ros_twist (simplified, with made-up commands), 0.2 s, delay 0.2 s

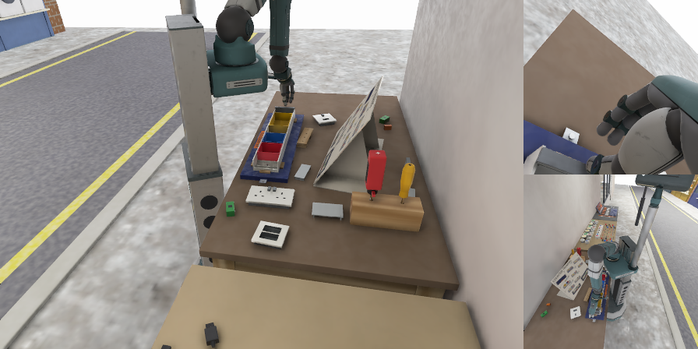R 346 324 90, 3 0 -100, 67 74 2, 23, tips 15 28 125, 23 66 126, 6 66 125. Base. Camera -164 -1141 688, 21 81 -54, 96 -27 -3

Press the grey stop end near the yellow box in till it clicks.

twist: {linear: {x: 0.001, y: -0.004, z: -0.032}, angular: {x: 0.00, y: 0.00, z: 0.00}}
gripper: {position: 0.023}
thumb: {thumb_x: 0.000, thumb_y: 0.000, thumb_z: 0.000}
index: {index_x: 0.000, index_y: 0.000, index_z: 0.000}
middle: {middle_x: 0.000, middle_y: 0.000, middle_z: 0.000}
cmd_vel: {linear: {x: 0.000, y: 0.000}, angular: {z: 0.00}}
